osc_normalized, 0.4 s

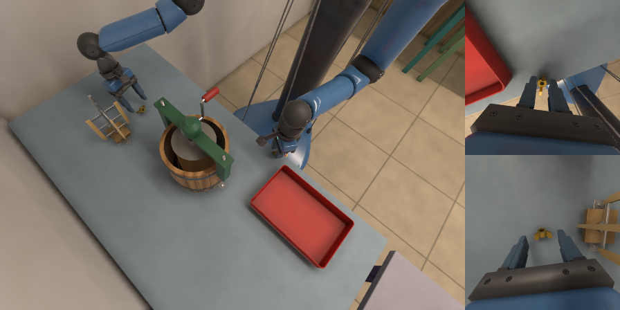R 586 -333 42, -7 33 -94, 98 21 0, 60. L 363 169 28, 0 0 -100, -57 -82 0, 26. Base. Camera 748 263 739, -33 -25 -91, -68 73 5

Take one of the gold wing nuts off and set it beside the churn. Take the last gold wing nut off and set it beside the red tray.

[-0.013, 0.048, -0.131, 0.010, 0.003, 0.000, -0.27, 0.000, 0.000, 0.000, 0.000, 0.000, 0.000, 0.44, 0.000, 0.000, 0.000]
